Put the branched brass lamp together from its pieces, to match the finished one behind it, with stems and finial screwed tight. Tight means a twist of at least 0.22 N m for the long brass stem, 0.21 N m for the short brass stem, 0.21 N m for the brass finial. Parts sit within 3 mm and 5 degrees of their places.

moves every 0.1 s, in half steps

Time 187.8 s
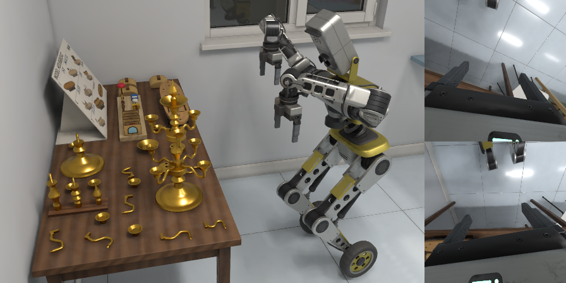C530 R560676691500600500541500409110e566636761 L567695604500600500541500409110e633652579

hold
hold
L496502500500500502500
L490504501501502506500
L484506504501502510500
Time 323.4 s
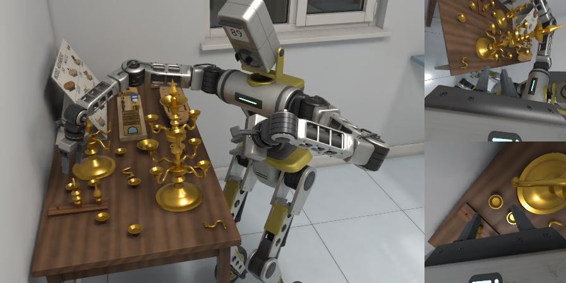C530 R373717579477597502529505596068e425647637 L514653510449561561515436575024e604651498

R498568496513458505500
R496548498508472503500
R496530498504484502500
R498514500502492502500
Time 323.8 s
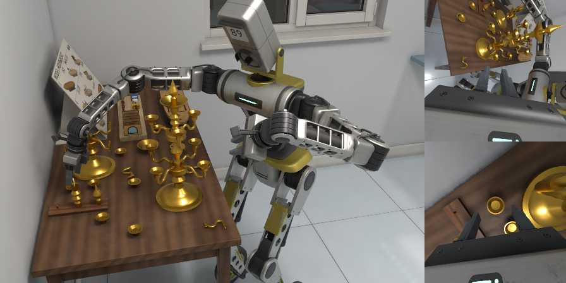C530 R372726578474597503511500599068e425652634 L514653510449561561515436575024e604651498

R500504500
hold
R500500500
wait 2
R494512501500500500493
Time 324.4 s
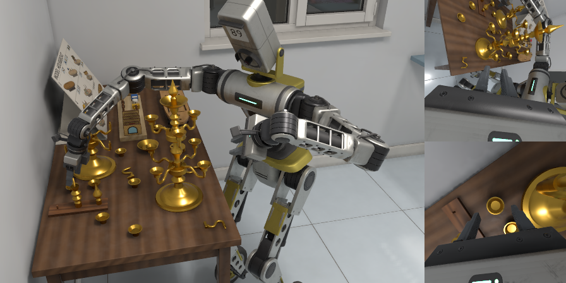C530 R372727578474596503510500599068e425652634 L514653510449561561515436575024e604651498

R490524501
R488536501
R486540502
R490536501
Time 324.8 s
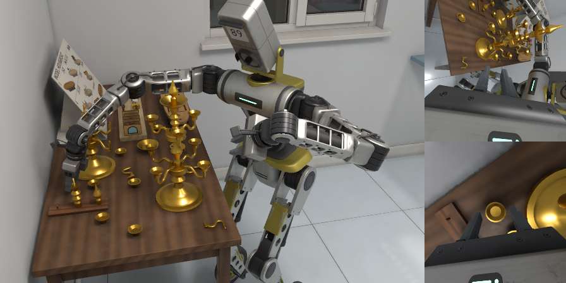C530 R369734579474597503510500599061e425656631 L514653510449561561515436575024e604651498

R494528501498500500500
R498516500
hold
R500500500
hold
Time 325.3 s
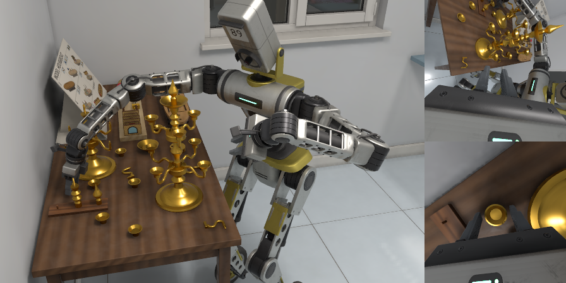C530 R369737579474597502510500599061e425659630 L514653510449561561515436575024e604651498

R500500500500500500460
R500500500500500500460
R500500500500500500460
R500500500500500500490
R500500500500500500490
R500500500500500500490
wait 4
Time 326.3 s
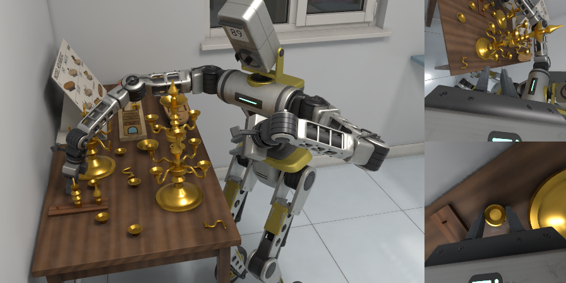C530 R369737579474597502510500599045e425659630 L514653510449561561515436575024e604651498

R502488500
R504474500e500478502 Le500498500
R506456497
R511442491500502498500
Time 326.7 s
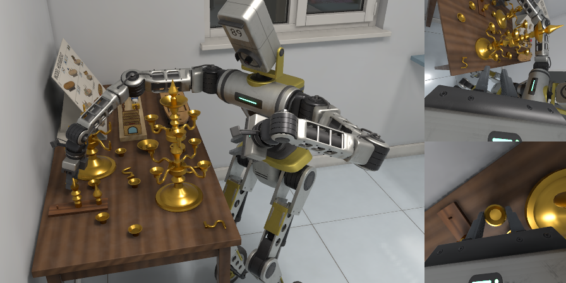C530 R369732579474596502510500599045e425655631 L514653510449561561515436575024e604650498

R518422484500510498500
R523402475500518498500
R518392480498524496500
R509392491496528496500
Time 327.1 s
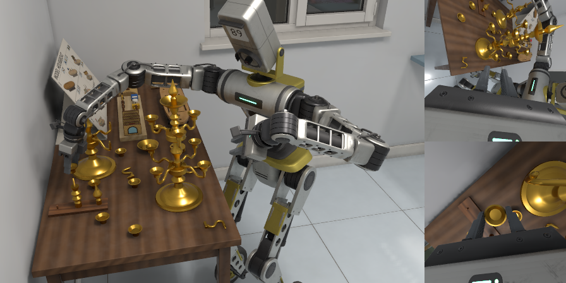C530 R374710574477597504524502597045e426646631 L514653510449561561515436575024e604650498

R488400517496532496500
R469410544498534496500
R457426565498536496500
R454438577500536498500
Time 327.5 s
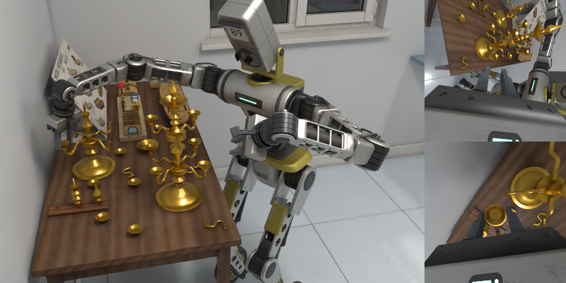C530 R367692585481598508548503587045e427639633 L514653510449561561515436575024e604650498

R456452591504536500500
R463464601506534501500
R474478608506532503500
R484490610506530503500
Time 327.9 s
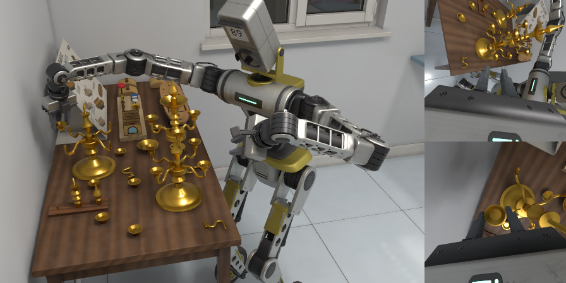C530 R360685607482597516569501573045e427637640 L514653510449561561515436575024e604650498

R495506605504526504500
R506520592504522504500
R510532569502514502500
R507536544
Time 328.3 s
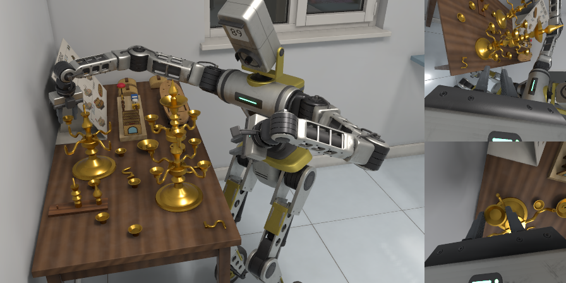C530 R361690624483596520578501563045e427639656 L514653510449561561515436575024e604650498

R504530522
R503520508
R500508502
hold
